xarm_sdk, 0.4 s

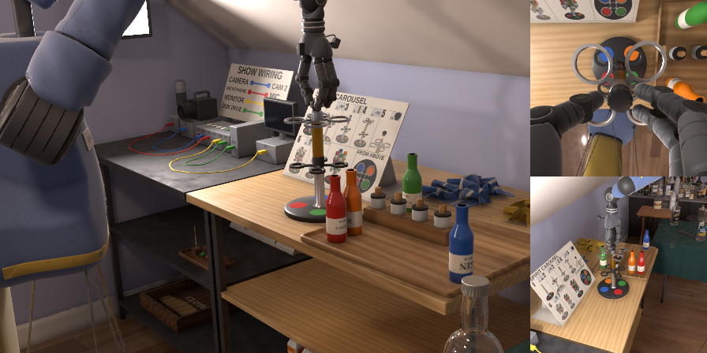R 751 214 313, 0 0 -100, 31 -95 0, 37, tips 0 -30 177, 15 29 178, -15 29 178. Base. Camera 169 -1652 663, 22 94 -27, 97 -24 -6
arm.set_servo_cartesian([751.0, 214.1, 313.0, -179.8, 0.0, 17.8])
arm.set_gripper_position(206)
arm.move_thumb(0.0, -30.4, 176.6)
arm.move_index(15.2, 28.9, 178.1)
arm.move_middle(-15.2, 29.4, 178.4)
base.move(0.0, 0.0, 0.0)

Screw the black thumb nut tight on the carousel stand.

arm.set_servo_cartesian([749.4, 213.6, 312.9, -179.7, 0.0, 54.3])
arm.set_gripper_position(207)
arm.move_thumb(0.0, -30.0, 176.6)
arm.move_index(15.2, 29.6, 178.1)
arm.move_middle(-15.2, 29.4, 178.3)
